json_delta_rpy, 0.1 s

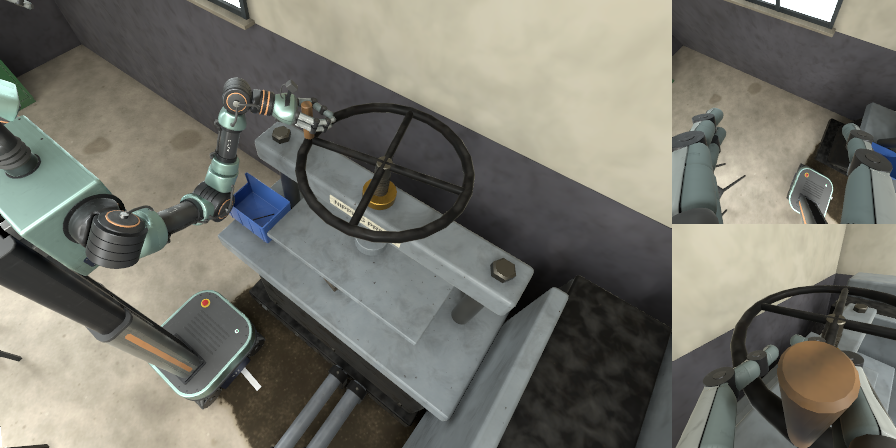R 634 -346 573, 63 -70 -35, -74 -67 0, 12, tips 0 -15 145, 12 15 147, -12 14 146. L 304 487 742, 56 29 -77, 41 -91 -4, 126, tips 0 75 145, 12 -74 147, -12 -74 147. Camera 66 -825 1247, 41 33 -85, 62 -78 0

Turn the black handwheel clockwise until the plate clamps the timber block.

{"right": {"position": {"x": -0.1, "y": 0.1, "z": 0.0}}, "left": {"position": {"x": -0.1, "y": 0.1, "z": 0.0}}}
